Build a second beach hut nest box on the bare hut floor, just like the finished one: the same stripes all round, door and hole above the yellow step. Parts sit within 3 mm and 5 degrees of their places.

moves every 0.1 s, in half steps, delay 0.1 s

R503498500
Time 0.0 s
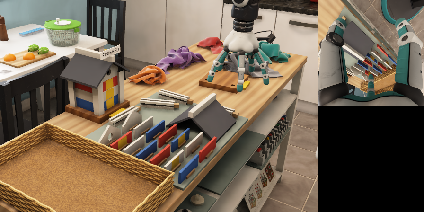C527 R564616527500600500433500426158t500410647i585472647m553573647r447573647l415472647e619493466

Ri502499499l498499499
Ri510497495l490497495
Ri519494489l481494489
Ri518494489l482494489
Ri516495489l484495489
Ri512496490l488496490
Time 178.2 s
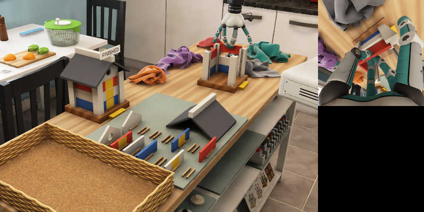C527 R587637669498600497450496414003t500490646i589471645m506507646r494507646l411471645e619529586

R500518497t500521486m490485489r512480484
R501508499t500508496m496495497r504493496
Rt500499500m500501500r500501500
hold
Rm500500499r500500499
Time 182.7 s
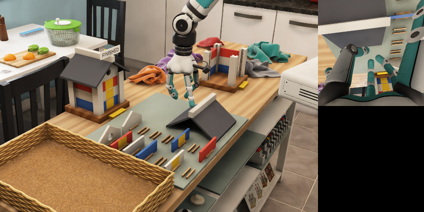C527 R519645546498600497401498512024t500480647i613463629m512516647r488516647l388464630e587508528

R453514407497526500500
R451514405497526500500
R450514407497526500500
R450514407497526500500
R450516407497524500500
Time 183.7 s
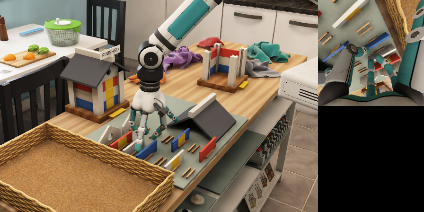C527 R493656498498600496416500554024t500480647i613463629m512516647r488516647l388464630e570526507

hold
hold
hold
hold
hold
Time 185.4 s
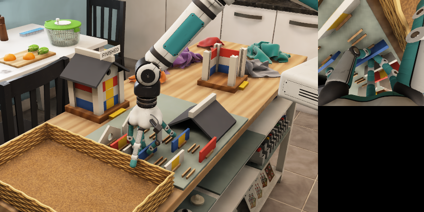C527 R492665497497600496417500555012t500487647i613463629m509512647r491512647l390464632e567531506

Rt500506500m497496500r503495500
Rt500501499m496495499r504495499
Rt500507496i499500501m496495496r504495496
Rt500518487i496501504m490487489r510487489l501500500
R503496500t500528479i494502505m486481482r514481482l503501503
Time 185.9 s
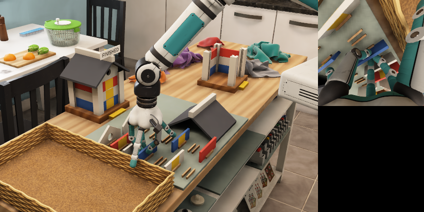C527 R492665496497600496417500555005t500490646i611464631m506508646r494508646l391465633e567531506

R503488500t500529477i494502506m485479481r515479481l506502505
R503476500i494502505l505502504
R503456500i494502505m486480482l505502504
R506442503i494502505l505501504
R516440523500506500500t500527479i494502504l505501503
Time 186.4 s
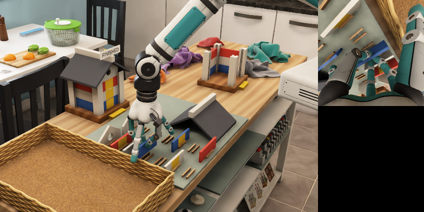C527 R492656497497600496417499555003t500491646i603466637m506508646r494508646l398467638e571526507

R527446546500514500500l503501502
R539452570500522500500
R549458583500526500500i496501503
R552460589500528500500i494502503
R550460588500528500500i496501503
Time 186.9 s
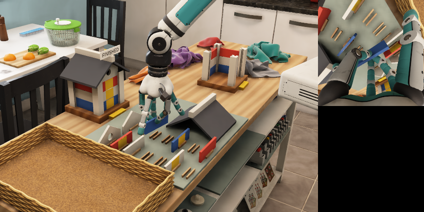C527 R502644516495600496430499571003t500491646i597468642m506508646r494508646l404469642e581513516

R550462588500528497500i499500500
R550462588500526497500i499500500r514479482
R550460590501526499500i504499498
R550460590500528500500
R550462588500528500500
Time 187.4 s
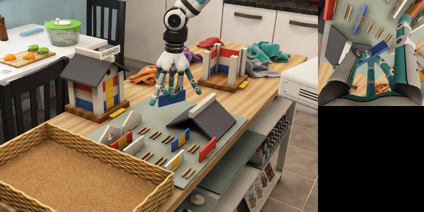C527 R516633543495600497453500588003t500491646i596469643m506508646r494508646l404469642e592503525

R550462588501528499500
R550460588501526499500
R552460589501526499500
R553466590501528499500
R550472590500528500500m487479483
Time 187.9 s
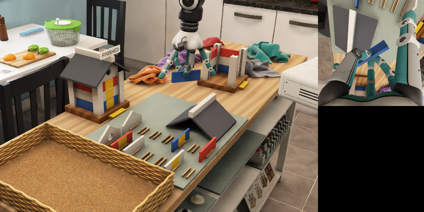C527 R528624565495600498474500597003t500491646i598468641m506508646r494508646l404469642e604497533

R551480592501528501500
R553488593503528500500
R553494593501526499500
R553498593501526499500
R554498595501528499500
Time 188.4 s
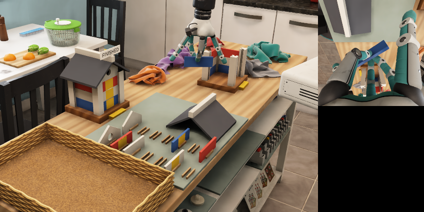C527 R542621590494600500500500600003t500491646i598468641m506508646r494508646l404469642e610497541

R554498595500528500500
R554498595500526500500
R554498595501526499500
R553498593503528500500
R553498593503528500500
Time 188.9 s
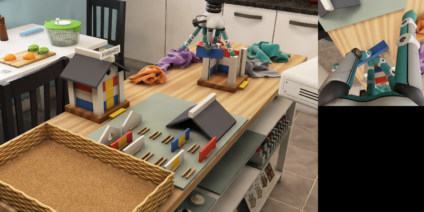C527 R555621617495600501526500597003t500491646i598468641m506508646r494508646l403469642e613500552

R554498595500528500500
R554498595500526500500
R552502589501526499500
R545506576503522500500r513478482
R527512546503514500500
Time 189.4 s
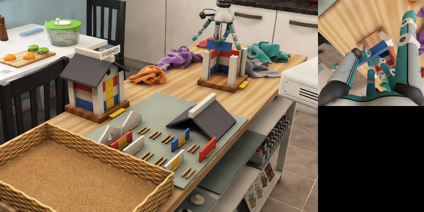C527 R569622641495600502548500588003t500491646i598468641m506508646r494508646l403469642e616507564

R511518517
R504512502
R503502497500500500500
hold
hold
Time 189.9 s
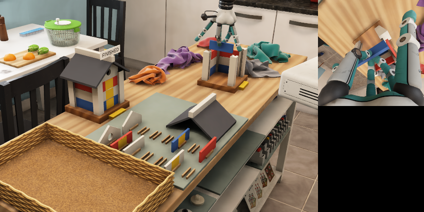C527 R570625644495600503551500586003t500490646i598468641m506508646r494508646l403469642e616508566

hold
hold
R501500499
R500500497
hold
hold
Rm488479483
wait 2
R504502499501500499500
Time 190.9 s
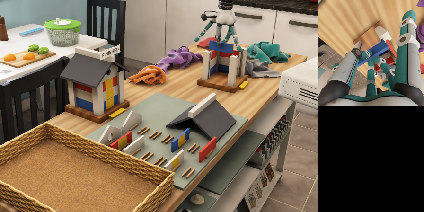C527 R570625643495600503551500586003t500490646i598468641m506508646r494508646l403469642e616509566

R504506499
R501506499501500499500
R501504499
R501502499
R503504500
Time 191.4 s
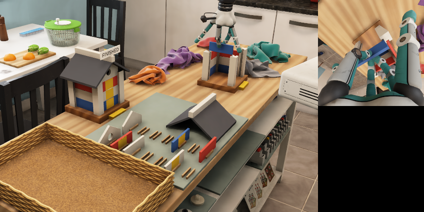C527 R570627643497600504551498586003t500490646i598468641m506508646r494508646l403469642e615509566

R503508500
R501508499
R503504497
hold
R503498500
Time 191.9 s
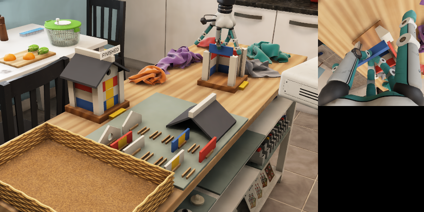C527 R570629643497600504550498586003t500490646i598468641m506508646r494508646l403469642e615510567

hold
hold
hold
R501514499t500523484m491482487r509481486
R501532499501500499500t500518488m494485491r506485490
R500546497509500495500t500515491m496488493r505487492
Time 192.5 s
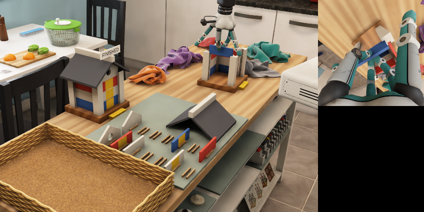C527 R570632643497600504551498586004t500490646i598468641m506508646r494508646l403469642e614511568

R500552497514500492500t500513492m497489494r504489493
R500556494517500489500t500512493m498491495r503490494
R502558496516500490500t500511494r502491495
R500556497511500495500t500510494m499492496
R501558499t500509495m499492496r501491496
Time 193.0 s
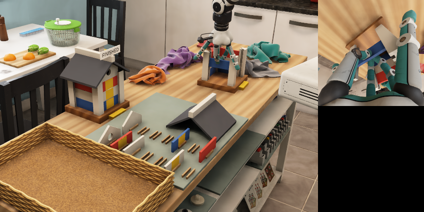C527 R570648643505598517550483585005t500490646i598468641m507509646r493509646l403469642e608517570

R503558500r501492496
R503554500m499493497
R504538499t500508496
R504524499t500506497m500495498r501494497
Rt500502499i501500500m500498499r500498499l499500500
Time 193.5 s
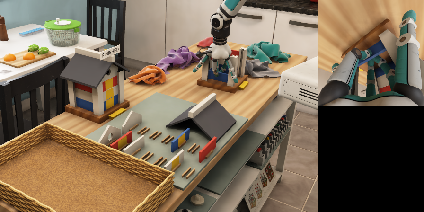C527 R570660643505598517550483585006t500489647i598468641m507509647r493509647l403469642e605523575

R503502500t500500499m500500499r500501500
hold
Rt500499500m500501500r499501500
Rt500499500i499500501m501501500l501500501
Rt500497500i500500501m502502500r498502500l500500501
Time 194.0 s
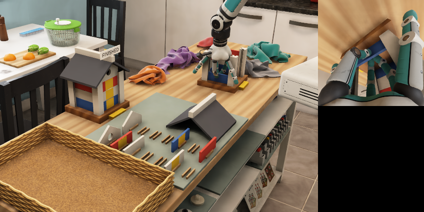C527 R570661643505598517550483585010t500487647i599468641m508511647r492511647l402469641e605524575

R501498499t500494500i505498496m504504500r497504500l495498496
Ri507497494m503504500l492497494
Rt500497500i511496491l488496490
Ri511496491m500501500
Ri509497493l493498494
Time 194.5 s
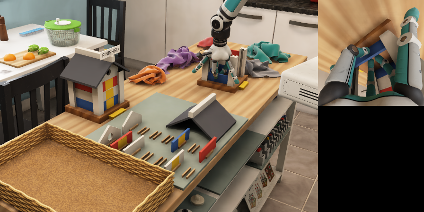C527 R570661643505598517550483585020t500482647i604466637m511514647r489514647l395466637e605524575

hold
Ri504499497
Ri504499496
R501496499
R501488499i504499496
R501476499i504499496
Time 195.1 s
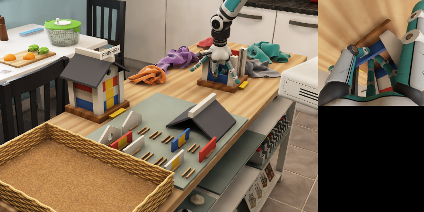C527 R570660643505598517550483585020t500482647i609464632m511514647r489514647l395466636e605523574

R501458499
R503442500
R503432500
R501430499
R501428499
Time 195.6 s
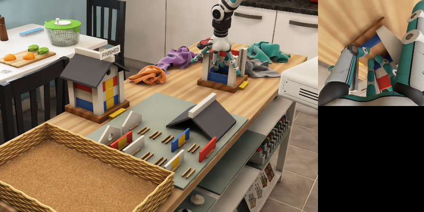C527 R570645643505598518550482585020t500482647i610464632m510514647r489514647l395466636e609515569

R497432494499498499500t500499500m501501500r499501500
R482456470499490499500t500498500m501502500r499502500
R465484440497482500500
R451502420497476500500
R446508411496474498500
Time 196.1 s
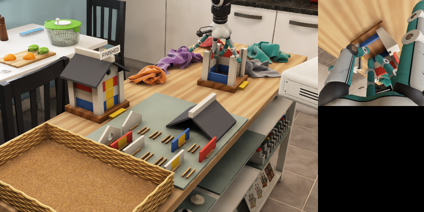C527 R564635634504599517541483589023t500480647i610464632m511516646r488516647l395466636e609508560

R444510410496472498500
R444510410496472498500
R446512408496472498500
R446512411497472500500
R446510411496472501500
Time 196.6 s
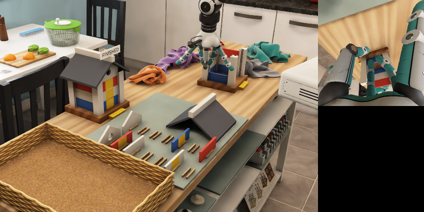C527 R549639609502599515516485598024t500480647i610464632m511516647r488516647l395466636e602506551

R446510411494472500500
R447512410496472498500
R444512410496474498500
R444510410494472500500
R446510411494472500500
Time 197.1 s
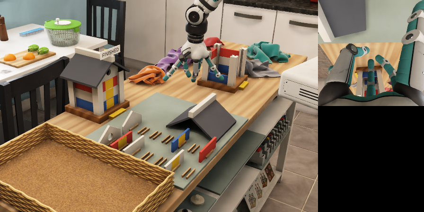C527 R533642585500599511490489599024t500480647i610464632m511516647r488516647l395466636e594507542

R447510410497472500500
R446510411497472500500
R446510411496472498500
R446512411496472498500
R444510410494474500500
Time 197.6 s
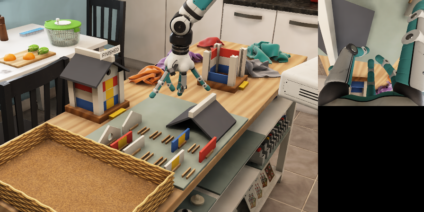C527 R516646557499600508461492592024t500480647i610464632m511516647r488516647l395466636e585511532

R446510411494474500500
R446510411496472498500
R446510411497472500500
R446510411497472500500
R446510411496472498500
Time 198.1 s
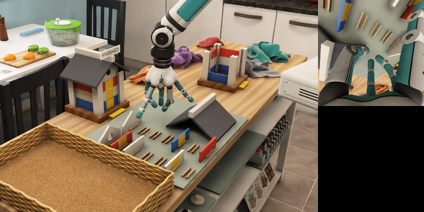C527 R501649535499600505441495581024t500480647i610464632m511516647r488516647l395466636e576518521

R447510410496472498500
R444510410494472500500
R444510410494472500500
R448512414497474500500
R461522433497480500500
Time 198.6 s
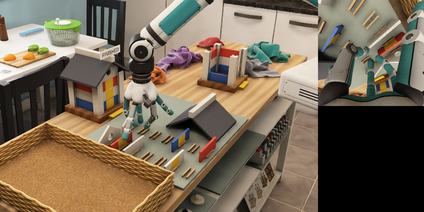C527 R486653510500600501422499562024t500480647i610464632m511516647r488516647l395466636e567531511

R474528456497486500500
R489520480
hold
hold
hold
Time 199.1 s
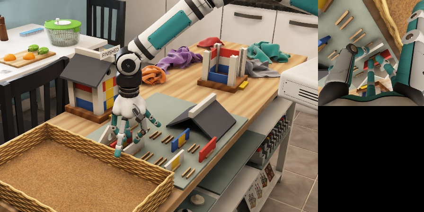C527 R481658502500600500417500556024t500480647i610464632m511516647r488516647l395466636e565537508

hold
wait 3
R504496502
hold
hold
hold
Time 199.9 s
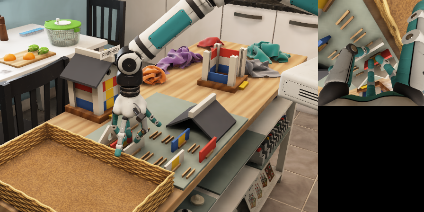C527 R481657502500600500417500556024t500480647i610464632m511516647r488516647l395466636e565536508

R501512499500498500500
R501528499t500502500i503499497m499499500r502498500l492497493
R503532500t500505500m497496500r504495500
R503526500t500505500
R503512500t500505500m497496500r504495499
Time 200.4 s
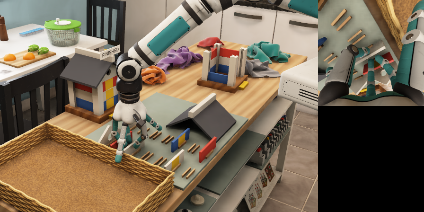C527 R480664502500600500416500555017t500484647i610464632m510514647r491513647l388464630e563541508

Rt500505500m497495500r504494499
Rt500505500m497496500
Rt500505500m497495500r503496500
Rt500500499m496495499r500500499
Rt500502499m498498499r502498499
